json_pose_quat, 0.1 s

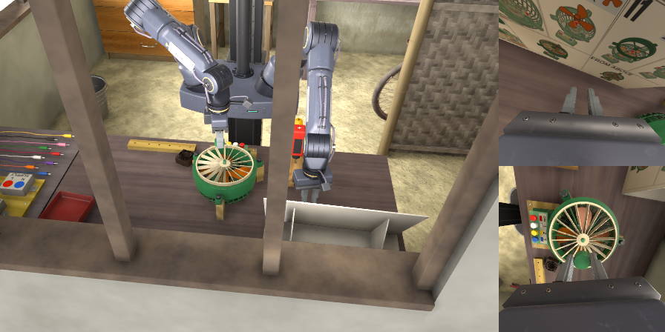R 479 -15 220, 0 0 -100, 98 20 0, 31. L 583 279 92, 0 0 -100, 26 -97 0, 20. Base. Camera 1511 174 1085, -73 -7 -68, -10 99 1
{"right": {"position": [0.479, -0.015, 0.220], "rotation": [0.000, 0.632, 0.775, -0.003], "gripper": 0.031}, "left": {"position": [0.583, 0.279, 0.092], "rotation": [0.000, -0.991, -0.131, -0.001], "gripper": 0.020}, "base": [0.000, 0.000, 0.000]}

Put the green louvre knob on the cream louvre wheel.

{"right": {"position": [0.480, -0.001, 0.195], "rotation": [-0.001, 0.620, 0.785, -0.001], "gripper": 0.023}, "left": {"rotation": [0.001, -0.991, -0.131, -0.001]}}
